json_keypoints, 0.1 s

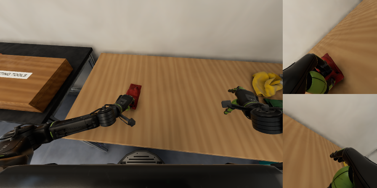R 372 -437 936, 31 -15 -94, 85 -40 35, 96, tips 15 -12 123, 21 105 124, 4 106 125, -12 107 122, -28 105 102. L 411 62 824, 27 -13 -95, -87 39 -30, 3, tips 17 -43 122, 21 -61 126, 4 -60 124, -13 -57 122, -28 -58 109. Base. Head 0 54. Camera 93 -2 1389, 58 0 -81, 0 -100 0
{"right": {"points": [334.7, -418.3, 1048.1, 323.1, -413.9, 915.4, 421.5, -459.9, 956.0], "thumb": [15.3, -12.2, 123.0], "index": [21.4, 105.3, 124.4], "middle": [3.9, 106.1, 125.3], "ring": [-12.3, 107.2, 121.8], "little": [-27.9, 104.6, 102.1]}, "left": {"points": [378.5, 77.1, 938.0, 401.1, 66.5, 820.1, 421.1, 57.6, 827.0], "thumb": [17.2, -42.6, 121.8], "index": [20.8, -60.8, 125.6], "middle": [4.2, -60.2, 124.2], "ring": [-13.1, -56.9, 122.5], "little": [-27.7, -57.8, 109.2]}, "base": [0.0, 0.0, 0.000], "head": [-0.001, 0.948]}

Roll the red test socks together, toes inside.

{"right": {"points": [335.4, -418.3, 1048.0, 323.9, -414.0, 915.3, 422.1, -459.9, 955.8], "thumb": [15.1, -12.1, 123.0], "index": [21.4, 105.5, 124.3], "middle": [3.9, 106.2, 125.3], "ring": [-12.3, 107.1, 121.8], "little": [-27.7, 104.2, 102.0]}, "left": {"points": [390.7, 72.5, 951.0, 403.3, 66.8, 831.3, 421.3, 59.0, 835.3], "thumb": [18.5, -63.9, 111.5], "index": [19.8, -42.9, 118.6], "middle": [3.9, -54.2, 122.1], "ring": [-12.9, -55.4, 122.1], "little": [-27.8, -56.8, 109.2]}}
